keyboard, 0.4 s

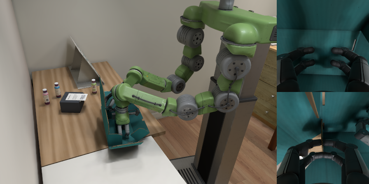R -159 707 1024, -62 77 -16, 26 0 -97, 0, tips 19 -7 130, 18 7 129, -18 5 129, -18 -5 129. L -69 772 901, -3 100 2, 25 3 -97, 39, tips 19 27 130, 18 -28 131, -18 -28 130, -18 28 131. Base. Camera 773, 1 50 87, 100 -2 0

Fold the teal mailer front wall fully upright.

R> a1 L> d2 r24 z5 thumb -1 -1 0 index 0 2 -1 ring 0 -4 -2
